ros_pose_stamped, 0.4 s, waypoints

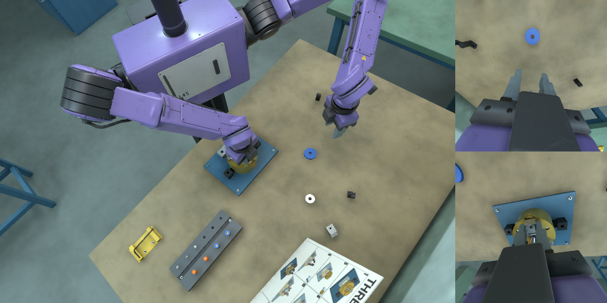R 339 33 93, -4 9 -100, 36 -93 -10, 22. L 401 309 131, 0 0 -100, -99 15 0, 40. Base. Camera 678 -68 898, -44 6 -90, 43 89 -15
right_pose: {position: {x: 0.3391, y: 0.0333, z: 0.0932}, orientation: {x: -0.981, y: -0.185, z: 0.010, w: 0.049}}
right_gripper: {position: 0.0217}
left_pose: {position: {x: 0.4008, y: 0.3090, z: 0.1314}, orientation: {x: -0.651, y: 0.759, z: 0.000, w: 0.000}}
left_gripper: {position: 0.0397}
base: {forward: 0.0000, left: 0.0000, turn_left: 0.000}

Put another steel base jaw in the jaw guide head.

right_pose: {position: {x: 0.3365, y: 0.0357, z: 0.0908}, orientation: {x: -0.983, y: -0.185, z: 0.000, w: 0.003}}
right_gripper: {position: 0.0127}
left_pose: {position: {x: 0.4008, y: 0.3090, z: 0.1314}, orientation: {x: -0.651, y: 0.759, z: 0.000, w: -0.001}}
